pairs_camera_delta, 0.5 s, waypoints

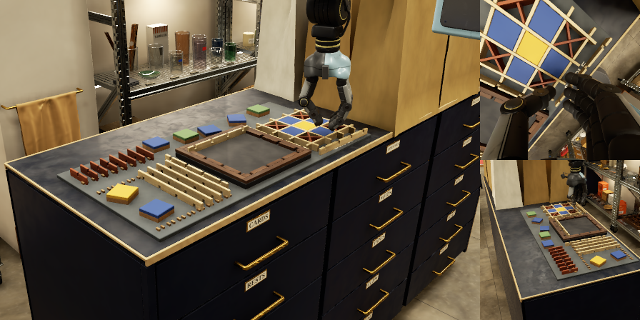R 221 -108 1399, 5 91 42, 97 5 -22, 14, tips 0 -20 176, 30 17 178, 0 17 178, -30 17 178. Base. Camera 574, 2 -91 -42

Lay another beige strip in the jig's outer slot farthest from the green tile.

position x=+52 y=+12 z=+14 rotation rx=-1.0 ry=+26.5 rz=+12.9 grip=+1 thumb thumb_x=+0 thumb_y=+0 thumb_z=+0 index index_x=+0 index_y=+0 index_z=+0 middle middle_x=+0 middle_y=+0 middle_z=+0 ring ring_x=+0 ring_y=+0 ring_z=+0 | base forward=+0 left=+0 turn_left=+0.0
